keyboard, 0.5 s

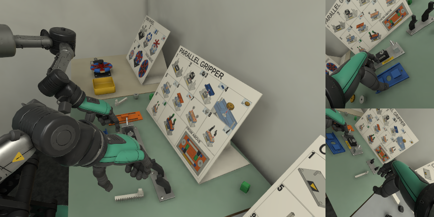R -82 362 296, -1 100 0, 66 0 75, 40, tips 15 19 124, 21 74 126, 4 74 125, -12 75 122, -28 77 109. L -188 464 565, 2 100 1, -92 2 -38, 50, tips 15 -2 125, 15 -91 126, 6 -43 74, -10 -40 66, -21 -39 59. Base. Camera 1342, 1 55 84, 100 -2 0

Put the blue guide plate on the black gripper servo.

L> a10 f13 s2 x1
